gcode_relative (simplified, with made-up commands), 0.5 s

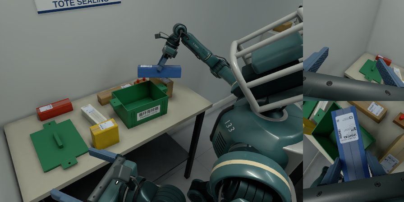R 508 -360 242, 33 35 -88, 38 -90 -21, 54. L 416 386 358, 100 0 -7, 0 -100 -4, 110. Base. Camera 169 577 763, 30 -74 -60, -92 -39 3

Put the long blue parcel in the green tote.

T1 G91 G1 X68.1 Y82.8 Z-22.2 A5.6 B1.5 C23.7 S51.1
